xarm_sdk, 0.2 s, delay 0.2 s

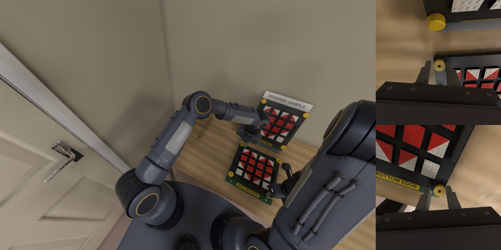R 281 -298 865, -1 0 -100, 31 -95 0, 32. L 509 -130 865, -1 0 -100, -30 -95 0, 32. Base. Camera 42 26 1545, 56 22 -80, 37 -93 0
right.set_servo_cartesian([281.1, -298.1, 865.4, -179.8, 0.5, 18.2])
right.set_gripper_position(244)
left.set_servo_cartesian([509.2, -130.4, 865.0, 180.0, 0.5, -17.4])
left.set_gripper_position(244)
base.move(0.0, 0.0, 0.0)

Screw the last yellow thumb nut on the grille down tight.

right.set_servo_cartesian([280.3, -298.9, 865.7, -180.0, 0.1, 66.6])
left.set_servo_cartesian([509.3, -131.2, 865.0, 180.1, 0.6, 31.1])
